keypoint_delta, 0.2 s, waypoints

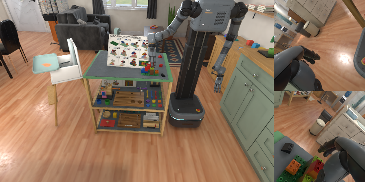R 153 611 1269, -1 100 0, -2 0 -100, 90, tips 16 -7 124, 28 100 125, 6 100 125, -13 40 66. L 904 979 1412, 14 97 -20, 53 9 84, 96, tips 17 13 122, 29 -106 123, 6 -107 125, -18 -107 121. Base. Camera 1520, 1 59 81, 100 -2 0

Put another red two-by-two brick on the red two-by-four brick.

R495461506500499496501500505t500500500i500499500m500500500r500500500 L500500501500501498500500498i500500500m500500500 B500500500
